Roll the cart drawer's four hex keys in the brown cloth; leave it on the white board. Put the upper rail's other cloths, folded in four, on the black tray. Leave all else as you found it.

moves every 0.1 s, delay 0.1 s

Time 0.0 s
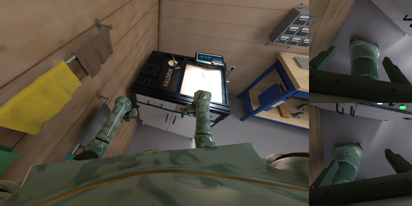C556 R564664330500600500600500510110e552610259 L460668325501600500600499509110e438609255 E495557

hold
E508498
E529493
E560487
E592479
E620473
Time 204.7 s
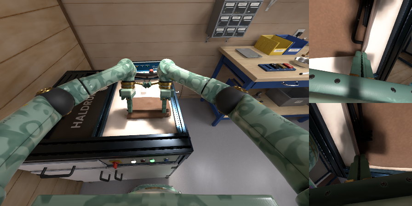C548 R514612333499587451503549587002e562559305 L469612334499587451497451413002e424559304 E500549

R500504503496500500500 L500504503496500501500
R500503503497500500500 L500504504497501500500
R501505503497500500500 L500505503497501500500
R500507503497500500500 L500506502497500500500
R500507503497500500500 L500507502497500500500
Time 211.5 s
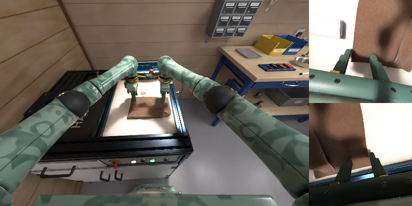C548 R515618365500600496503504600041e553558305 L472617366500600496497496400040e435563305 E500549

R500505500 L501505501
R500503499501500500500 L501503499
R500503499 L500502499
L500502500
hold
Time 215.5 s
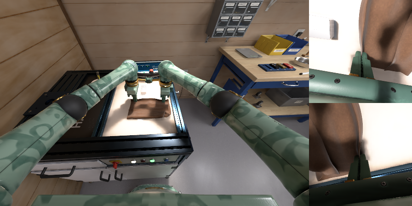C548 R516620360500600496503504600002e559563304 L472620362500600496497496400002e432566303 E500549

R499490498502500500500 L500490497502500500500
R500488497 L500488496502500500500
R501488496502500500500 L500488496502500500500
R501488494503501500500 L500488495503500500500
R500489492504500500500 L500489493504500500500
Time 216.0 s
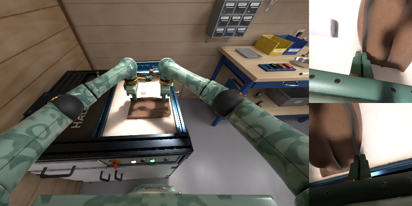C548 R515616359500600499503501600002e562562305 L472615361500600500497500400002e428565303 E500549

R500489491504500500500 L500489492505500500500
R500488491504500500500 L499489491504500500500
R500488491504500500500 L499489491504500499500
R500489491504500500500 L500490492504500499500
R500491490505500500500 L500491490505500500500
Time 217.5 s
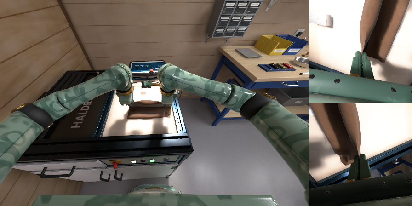C548 R515604342501595530503470595002e582562301 L471604343501595531497531405002e407567295 E500549

R499500486505500499500 L499500486506500500500
R499503486506500500500 L499503486506500500500
R500506485507500500500 L500506485506500500500
R500507484507500500500 L500508485506500500500
R500507485506500500500 L500507486506500500500e495513489
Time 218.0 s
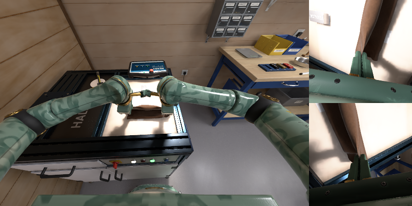C548 R515605335501591541503459591002e585564300 L471605336501591542498542409002e402570291 E500549

R500504491 L500504491504500500500e497509493
hold
hold
R499500500
L500499499
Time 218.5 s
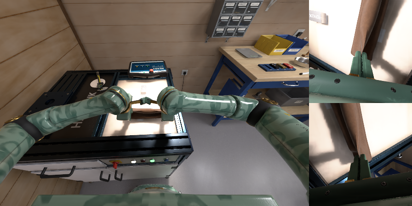C548 R515607331501589546503454589002e586566299 L471607332501588547498547412002e401573288 E500549

R500500499
hold
hold
hold
hold
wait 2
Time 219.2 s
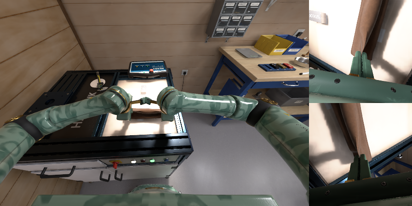C548 R515607331501589546503454589002e586566299 L471607332501588547498547412002e401573288 E500549

hold
hold
hold
hold
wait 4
R500501497501500500500 L500502497501500500500
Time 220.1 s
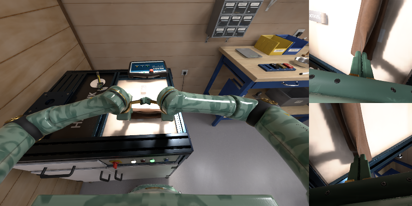C548 R515607331501589546503454589002e586566299 L471607332501588547498547412002e401573288 E500549

R500504494502500500500 L500504494502500500500
R500505492503500500500 L500505492503500500500
R500505492503500499500 L500505492503500500500
R500505493502500499500 L500505493503500500500
R500505493502500500500 L500505493
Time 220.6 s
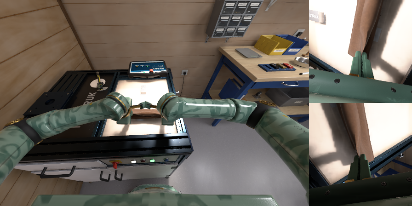C548 R515609328502587549503450587002e586568298 L471609329501587550498550413002e400575286 E500549

R500507492503500500500 L500507493502500500500
R500509492503500500500 L500508492504500500500
R500509493503500500500 L499508492504500500500
R500508493503500500500 L499508493503500500500
R500505495 L500505495
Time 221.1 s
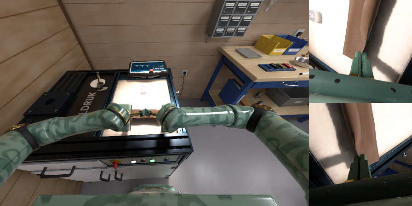C548 R515614324502584554503446584002e586572296 L470613325501584555498555416002e399578283 E500549

L501501498501500500500
hold
hold
hold
hold
hold
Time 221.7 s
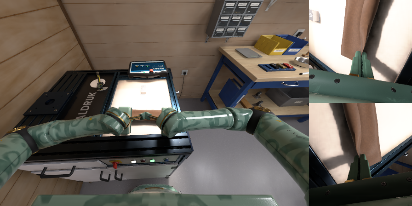C548 R515615323502583555503445583002e586573296 L470615324501583556498556417002e399579282 E500549

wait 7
R500501497 L499501498
R500502495 L499502495
R499502494 L500502494
R499502495 L500502495
R500502496 L500502495
R500502496 L500502496
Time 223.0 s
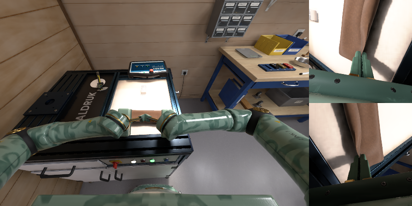C548 R515616321502583555503445583002e586574295 L470616322501583556498556417002e398580281 E500549

R500502496 L500502496
R500502496 L500502497
L500501498
hold
hold
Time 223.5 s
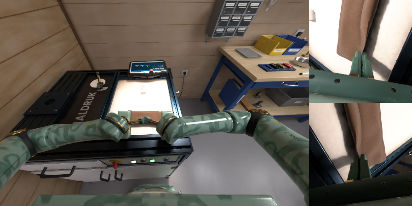C548 R515617319502583555503445583002e586575295 L470617320501583556498556417002e398581280 E500549

R500500499497500500505 L500500499497500500510
R500500498494500500507 L500500498494500500507
R500501498493500500500 L500500498493500500500
R500501497492500500504 L500500498492500500500
R500500497492500500500 L500500498492500500504
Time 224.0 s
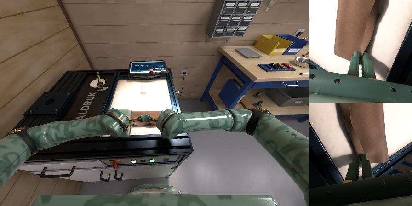C548 R514618318502588548503452588013e586574295 L470617320501587548498548413008e398580281 E500549

R500500498493500500503 L500500497492500500508
R500501498493500501500 L500501497492500500500
R500501497492500501504 L500501498492500500503
R500500497492500500500 L500501497492500500500
R500500497492500500503 L500500497493500500504
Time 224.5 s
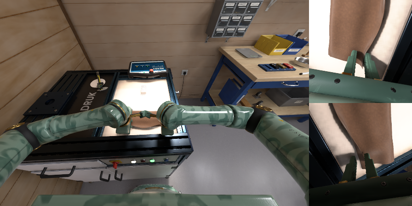C548 R515618317501594534503466594020e586572296 L470618319501594534498534406019e399577284 E500549

R500501497492500500500 L500500498492500500500
R500501497492500500504 L500501497492500500503
R500501498492500500500 L500501497492500500500
R500500498493500500500 L500500498493500500500
R500500498496500501500 L500500498496500500500
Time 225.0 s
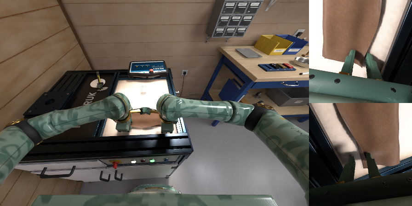C548 R515619316501598519503481598027e586570297 L470618317501598520498520402026e400575286 E500549

hold
R500499499500500500500
L500499500
hold
hold
R500499496497500500496 L500500496497500501497
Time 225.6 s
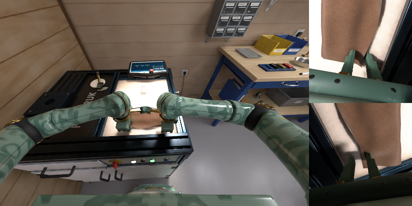C548 R514619316501599517503483598027e586570297 L470618317501598518498518402026e400574287 E500549

R500499493494500500493 L500499493494500501500
R500499492493500500500 L500499492493500500497
R500499492493500500500 L500499492493500500500
R499499494 L500499495
hold
